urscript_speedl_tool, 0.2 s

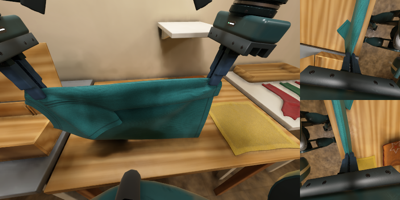R 148 135 237, -12 99 2, -12 -4 99, 3. L -226 138 190, 11 99 4, 13 2 -99, 4. Base. Head -8 40. Camera 1188, 0 64 76, 100 0 0

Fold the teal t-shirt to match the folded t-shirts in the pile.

speedl(in_tool([0.002, -0.068, -0.101, -0.06, 0.11, -0.01]), a=5) # right
rq_move(255) # right
speedl(in_tool([0.016, 0.069, -0.102, 0.07, 0.08, 0.00]), a=5) # left
rq_move(255) # left
set_base([0.000, 0.000, 0.00])
set_head([0.00, 0.00])
